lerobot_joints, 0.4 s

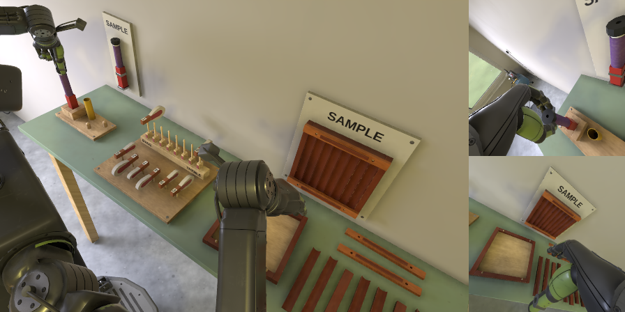R joints 114 76 -73 117 -91 95 -140, 402 -335 258, 0 0 -100, 100 0 0, 96, tips 15 -12 123, 21 106 124, 4 106 125, -13 107 122, -28 104 102. L joints 19 126 -15 115 87 -83 93, 325 534 202, 0 -1 -100, -22 -97 1, 24, tips 16 -27 124, 24 -65 125, 5 -66 125, -10 -40 60, -21 -40 54. Torso joints 307. Base. Camera 83 -521 772, 53 48 -70, 74 -67 9
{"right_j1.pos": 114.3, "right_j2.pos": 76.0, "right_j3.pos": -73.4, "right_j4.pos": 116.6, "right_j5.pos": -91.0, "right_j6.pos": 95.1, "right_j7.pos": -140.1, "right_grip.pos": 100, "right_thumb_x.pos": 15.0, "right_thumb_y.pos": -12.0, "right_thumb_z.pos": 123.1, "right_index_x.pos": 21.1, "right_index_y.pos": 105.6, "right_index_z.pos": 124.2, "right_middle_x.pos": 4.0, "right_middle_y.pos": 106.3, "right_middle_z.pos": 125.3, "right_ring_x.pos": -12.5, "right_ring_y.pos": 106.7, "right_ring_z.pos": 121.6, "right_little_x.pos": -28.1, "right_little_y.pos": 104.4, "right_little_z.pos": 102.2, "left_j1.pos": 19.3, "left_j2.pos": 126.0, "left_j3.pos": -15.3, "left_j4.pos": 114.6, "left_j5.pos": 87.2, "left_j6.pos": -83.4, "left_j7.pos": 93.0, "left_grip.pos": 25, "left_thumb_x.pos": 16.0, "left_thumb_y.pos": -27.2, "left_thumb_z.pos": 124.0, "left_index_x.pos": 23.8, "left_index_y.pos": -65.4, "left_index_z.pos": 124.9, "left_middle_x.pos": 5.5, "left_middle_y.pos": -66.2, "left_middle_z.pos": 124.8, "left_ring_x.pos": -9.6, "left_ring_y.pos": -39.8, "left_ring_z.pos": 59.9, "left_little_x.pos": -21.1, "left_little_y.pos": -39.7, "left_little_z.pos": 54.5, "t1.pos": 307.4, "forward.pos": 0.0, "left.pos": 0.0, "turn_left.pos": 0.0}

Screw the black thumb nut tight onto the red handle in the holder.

{"right_j1.pos": 114.3, "right_j2.pos": 76.0, "right_j3.pos": -73.4, "right_j4.pos": 116.6, "right_j5.pos": -91.1, "right_j6.pos": 95.1, "right_j7.pos": -140.1, "right_grip.pos": 100, "right_thumb_x.pos": 14.9, "right_thumb_y.pos": -12.0, "right_thumb_z.pos": 123.1, "right_index_x.pos": 21.1, "right_index_y.pos": 105.6, "right_index_z.pos": 124.3, "right_middle_x.pos": 3.9, "right_middle_y.pos": 106.3, "right_middle_z.pos": 125.3, "right_ring_x.pos": -12.6, "right_ring_y.pos": 106.7, "right_ring_z.pos": 121.6, "right_little_x.pos": -28.2, "right_little_y.pos": 104.3, "right_little_z.pos": 102.2, "left_j1.pos": 48.0, "left_j2.pos": 121.5, "left_j3.pos": -36.0, "left_j4.pos": 113.9, "left_j5.pos": 94.4, "left_j6.pos": -65.4, "left_j7.pos": 37.1, "left_grip.pos": 9, "left_thumb_x.pos": 16.8, "left_thumb_y.pos": -45.7, "left_thumb_z.pos": 118.3, "left_index_x.pos": 22.5, "left_index_y.pos": -55.9, "left_index_z.pos": 122.1, "left_middle_x.pos": 5.4, "left_middle_y.pos": -56.7, "left_middle_z.pos": 121.2, "left_ring_x.pos": -9.6, "left_ring_y.pos": -40.8, "left_ring_z.pos": 56.9, "left_little_x.pos": -21.1, "left_little_y.pos": -40.7, "left_little_z.pos": 52.5, "t1.pos": 307.7, "forward.pos": 0.0, "left.pos": 0.1, "turn_left.pos": 0.0}
